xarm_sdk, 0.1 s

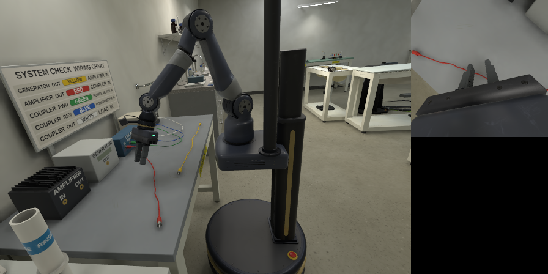R 447 279 94, 24 36 -90, 84 -54 0, 28. Base. Camera 80 922 444, 15 -91 -38, -99 -11 -10
arm.set_servo_cartesian([446.6, 278.7, 94.1, 179.7, -25.9, 57.4])
arm.set_gripper_position(214)
base.move(0.0, 0.0, 0.0)

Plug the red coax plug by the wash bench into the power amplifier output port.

arm.set_servo_cartesian([411.1, 337.0, 92.4, 180.1, -26.2, 71.2])
base.move(-0.1, 0.0, 0.0)
